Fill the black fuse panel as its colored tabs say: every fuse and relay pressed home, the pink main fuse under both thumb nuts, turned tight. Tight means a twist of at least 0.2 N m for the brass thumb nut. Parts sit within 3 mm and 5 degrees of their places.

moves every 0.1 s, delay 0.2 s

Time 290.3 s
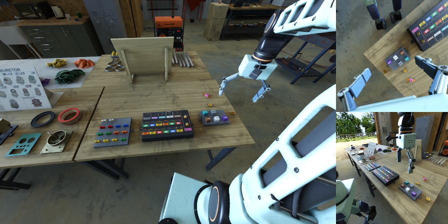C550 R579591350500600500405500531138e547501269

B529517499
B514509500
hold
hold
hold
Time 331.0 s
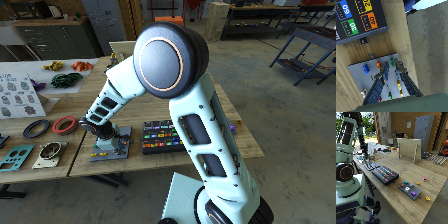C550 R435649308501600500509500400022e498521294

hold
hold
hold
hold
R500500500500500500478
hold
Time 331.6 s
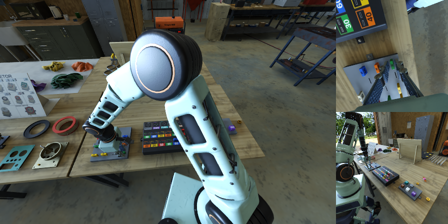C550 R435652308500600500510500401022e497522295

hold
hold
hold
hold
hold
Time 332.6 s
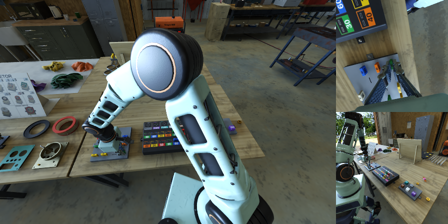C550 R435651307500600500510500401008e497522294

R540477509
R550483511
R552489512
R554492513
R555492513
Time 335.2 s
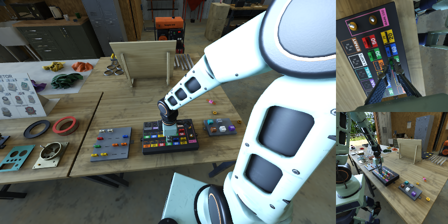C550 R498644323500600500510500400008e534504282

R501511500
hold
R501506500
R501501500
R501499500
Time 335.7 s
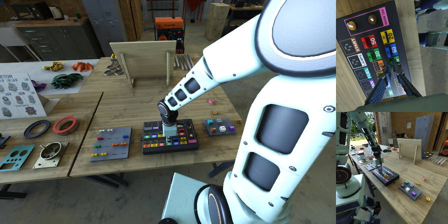C550 R498645323500600500510500401007e533505284

hold
hold
R500499500500500500514
hold
hold
R500500500
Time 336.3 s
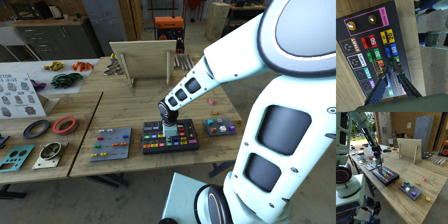C550 R499645322500600500510500400011e534505282

hold
hold
R500495500
R499485500
R488481499
R468483498
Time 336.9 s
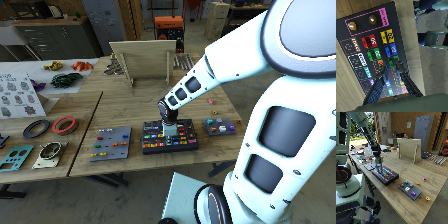C550 R499643322500600500510500401022e534504281

R452491498
R446500498
R444505497
R444506497
R444506497
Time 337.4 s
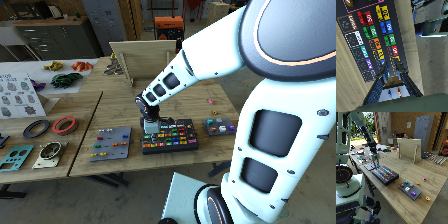C550 R478638321501600500510500401022e528505282

R444506497
R444506498
R444506498
R444506497
R445507497500501501500
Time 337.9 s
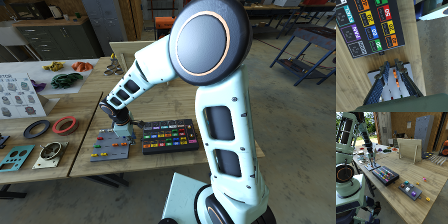C550 R447641320501600500510500401022e511515294

R452512498
R464520498
R479522499
R492518500
R499511500
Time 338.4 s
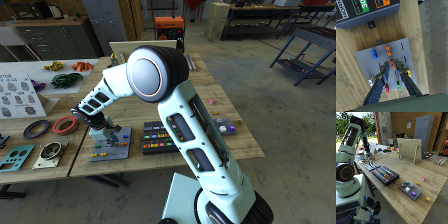C550 R423647319501600499509499400022e493528299

R501506500
hold
hold
hold
hold
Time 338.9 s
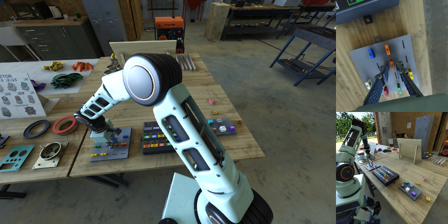C550 R421653319500600500509500400022e490532300

R500500500500500500478
hold
hold
hold
hold
hold
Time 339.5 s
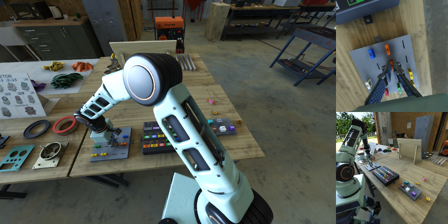C550 R421652319500600500509500400008e490532300

R500498500
R500491500
R501482500
R510472502
R521466505
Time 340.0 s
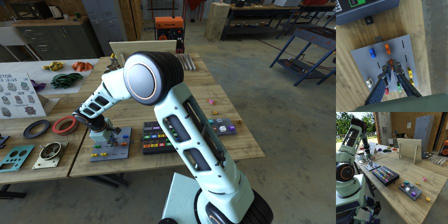C550 R421650319500600500509500400008e491531300

R535471508
R544481510
R548490511
R550495512
R551497512
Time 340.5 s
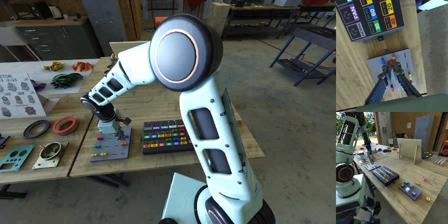C550 R438636322500600500509500400008e504519296

R550498512
R551498512
R550498512
R550497512
R550497512
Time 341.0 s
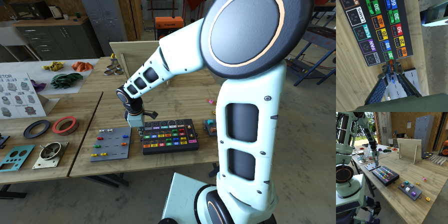C550 R466634329500600500509500400008e521510291

R550498511
R548501511
R538508509
R526515506
R514516503
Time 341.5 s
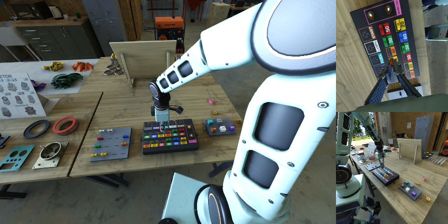C550 R492634335499600499509500400008e533506285

R505513501
R500508500
hold
hold
hold
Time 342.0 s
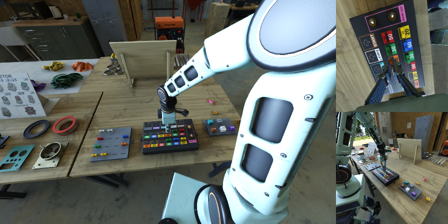C550 R498641336500600499509499400008e535507289

hold
R500502501
R500504501
R500508500
R500511499
R500511500
R500510500500500499500
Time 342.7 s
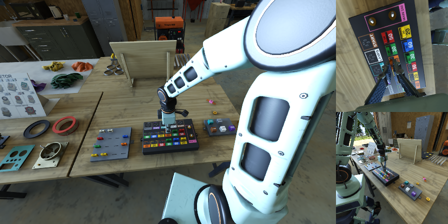C550 R497642336500600499509499400008e535508290

R500510500
R500510500
R501511500
hold
R500506500
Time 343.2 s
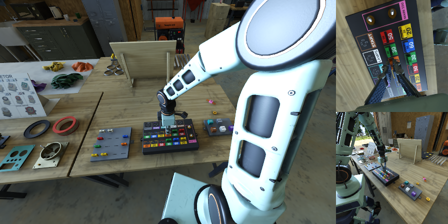C550 R497645337501600500509500400007e534509293

R500500500
R500499500
hold
hold
R500499500500500500514
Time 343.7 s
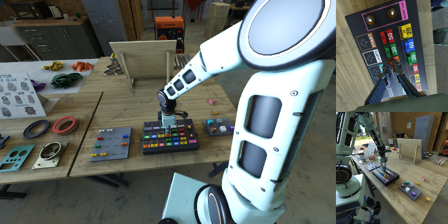C550 R497645336500600500509499400008e534509292

hold
hold
hold
R500495500
R500486500
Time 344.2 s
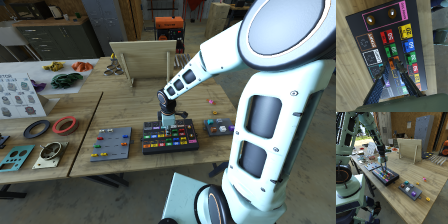C550 R497645336500600500509500400022e534509292

R491481497
R474482491
R460488487
R453497485
R451503484
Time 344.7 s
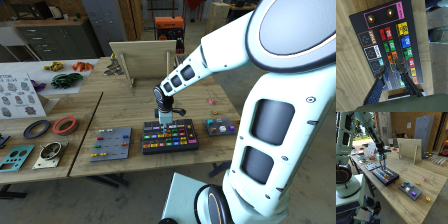C550 R492638334500600500509500400022e533507287

R450505483
R450504484
R451504484
R450504484
R451504484
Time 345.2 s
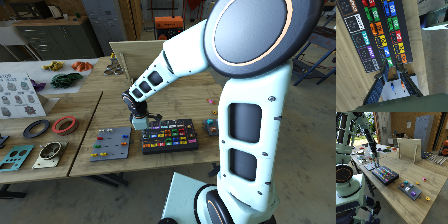C550 R466638326501600500509500400022e521510291

R450504484
R451504484
R450504484
R450504484
R450504483
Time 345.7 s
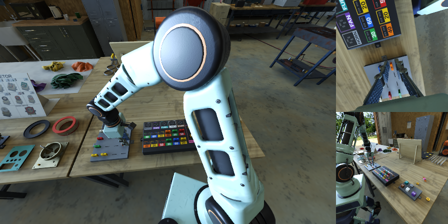C550 R438640317502600500509500400022e504518295

R450504483
R451505484
R451506484
R459511487
R472519491
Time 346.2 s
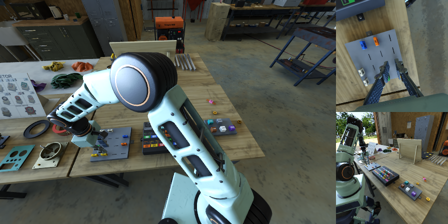C550 R411642308502600500509500400022e485530294

R484521496
R494517498
R499511500
hold
R501501500
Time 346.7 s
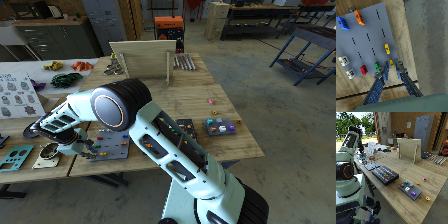C550 R397651304501600500509500400022e474542293

hold
R500500500
hold
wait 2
R500500500500500500478
hold
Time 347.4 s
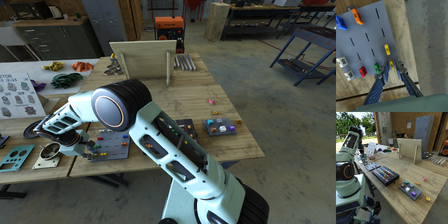C550 R397652304501600500509500400022e474542293

hold
hold
hold
hold
R500495500
